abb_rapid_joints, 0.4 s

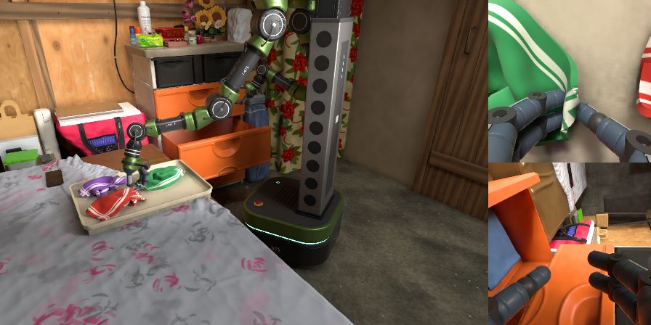R joints 6 -21 135 23 -91 -43, 448 -115 742, 71 64 -31, 23 20 95, 36, tips 0 -27 145, 12 26 147, -12 26 147. L joints 43 28 55 -24 -64 -125, 478 620 515, 0 -19 -98, -2 98 -19, 6, tips 0 12 145, 12 -12 146, -12 -10 146. Torso joints 399. Base. Camera -500 1521 1192, 43 -80 -41, -88 -47 0
T_ROB_R: MoveAbsJ [5.7,-21.4,134.7,23.3,-90.7,-42.6], vmax, fine, tool0;
T_ROB_R: g_MoveTo 36.1;
T_ROB_R: Set_thumb [0.0,-27.3,145.4];
T_ROB_R: Set_index [11.5,26.0,147.1];
T_ROB_R: Set_middle [-11.5,25.9,146.5];
T_ROB_L: MoveAbsJ [43.1,27.9,55.2,-23.6,-64.4,-125.3], vmax, fine, tool0;
T_ROB_L: g_MoveTo 6.2;
T_ROB_L: Set_thumb [0.0,12.3,144.8];
T_ROB_L: Set_index [11.5,-11.6,146.3];
T_ROB_L: Set_middle [-11.5,-10.3,146.3];
Set_torso [398.7];
Set_base [0.0,0.0,0.0];

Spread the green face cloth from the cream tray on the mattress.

T_ROB_R: MoveAbsJ [5.7,-21.3,134.7,23.2,-90.7,-42.6], vmax, fine, tool0;
T_ROB_R: g_MoveTo 35.6;
T_ROB_R: Set_thumb [0.0,-26.7,145.7];
T_ROB_R: Set_index [11.5,25.9,147.1];
T_ROB_R: Set_middle [-11.5,26.0,146.7];
T_ROB_L: MoveAbsJ [43.3,28.2,54.3,-22.6,-64.7,-125.8], vmax, fine, tool0;
T_ROB_L: g_MoveTo 0.0;
T_ROB_L: Set_thumb [0.0,7.1,145.9];
T_ROB_L: Set_index [11.5,-5.9,146.4];
T_ROB_L: Set_middle [-11.5,-4.6,146.4];
Set_base [-0.1,0.0,0.0];
